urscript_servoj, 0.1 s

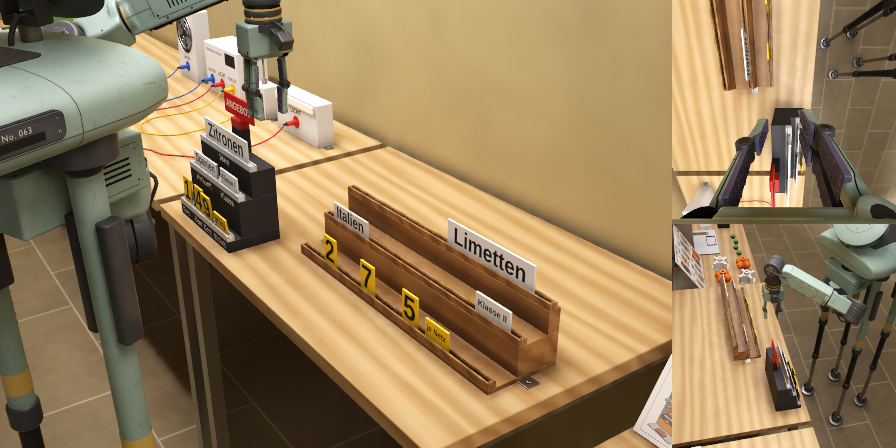R joints -63 120 59 102 51 110 59, 605 0 1097, -1 0 -100, -92 40 1, 40. Torso joints 587. Base. Camera -468 -918 1523, 73 53 -43, 57 -82 -4
servoj([-1.0937, 2.1005, 1.0304, 1.7754, 0.8975, 1.9161, 1.0277])
rq_move(170)
set_torso([0.587])
set_base([0.000, 0.000, 0.0000])

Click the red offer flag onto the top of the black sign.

halt
